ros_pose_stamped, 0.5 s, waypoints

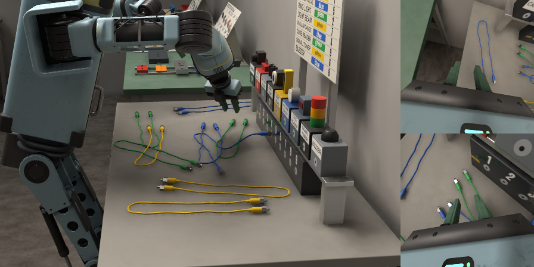R 508 42 85, 33 44 -83, 82 -57 2, 33. L 366 416 195, 56 1 -83, 2 -100 0, 33. Base. Camera 247 -1784 649, 8 94 -33, 100 -9 0
right_pose: {position: {x: 0.5083, y: 0.0425, z: 0.0852}, orientation: {x: -0.849, y: -0.444, z: -0.259, w: 0.126}}
right_gripper: {position: 0.0327}
left_pose: {position: {x: 0.3657, y: 0.4159, z: 0.1953}, orientation: {x: -0.955, y: -0.009, z: -0.295, w: 0.003}}
left_gripper: {position: 0.0328}
base: {forward: 0.0000, left: 0.0000, turn_left: 0.000}

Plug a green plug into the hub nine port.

right_pose: {position: {x: 0.5151, y: 0.0935, z: 0.0332}, orientation: {x: -0.795, y: -0.532, z: -0.246, w: 0.158}}
left_pose: {position: {x: 0.3655, y: 0.4162, z: 0.1957}, orientation: {x: -0.955, y: -0.009, z: -0.296, w: 0.002}}
